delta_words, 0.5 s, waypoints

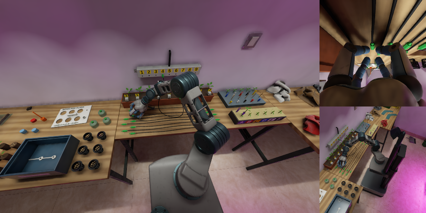R -210 686 503, -63 78 -6, -48 -45 -75, 29, tips 0 -24 157, 24 0 157, 0 24 158, -24 0 158. Base. Head -8 50. Camera 726, 0 77 64, 100 0 0

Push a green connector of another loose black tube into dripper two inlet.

R right 1 down 11 tipaway 0 close 2t500503501i498500501m500497500r503500500 B500500500
